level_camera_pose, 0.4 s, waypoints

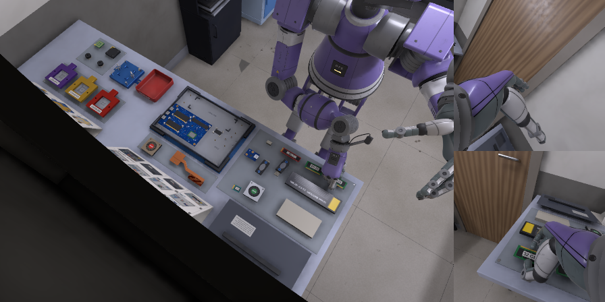R 368 1083 403, 27 94 -22, -58 -2 -82, 14, tips 17 26 107, 17 66 108, 6 43 68, -10 40 60. L 303 513 229, -91 24 -32, -34 -5 94, 96, tips 15 12 123, 21 -106 124, 4 -106 125, -13 -107 122. Base. Camera 1089, -3 90 44, 100 3 0
R592771351527594478442498418014t500500500i500500500m500500500r500500500 L576628307409524468466495594096t500500500i500500500m500500500r500500500 B500500500

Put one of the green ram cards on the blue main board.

R587761352527594478442498419011t500502499i500496499m500501498r500501499
